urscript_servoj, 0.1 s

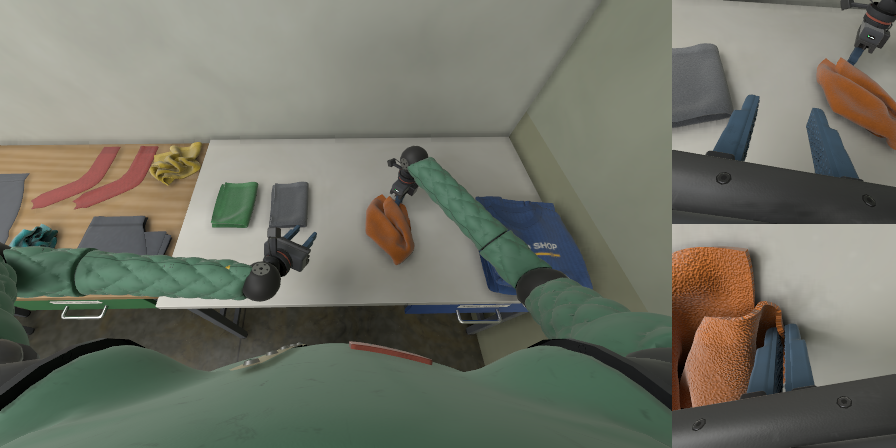R joints 27 29 -38 86 43 -93 -17, 748 -240 835, -6 5 -100, 74 -67 -8, 4. L joints 42 53 -100 134 -33 -62 90, 511 90 1005, 83 -38 -41, -42 -91 1, 44. Torso joints 931. Base. Head 0 58. Camera 131 1 1675, 52 0 -85, 0 -100 0
servoj([0.4654, 0.5100, -0.6714, 1.5070, 0.7437, -1.6232, -0.2975]) # right
rq_move(245) # right
servoj([0.7412, 0.9280, -1.7368, 2.3452, -0.5827, -1.0906, 1.5736]) # left
rq_move(153) # left
set_torso([0.931])
set_base([0.000, 0.000, 0.0000])
set_head([0.0006, 1.0130])

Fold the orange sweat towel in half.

servoj([0.4644, 0.5091, -0.6728, 1.5045, 0.7423, -1.6214, -0.2977]) # right
rq_move(241) # right
set_base([0.000, 0.000, -0.0001])
set_head([0.0019, 1.0126])
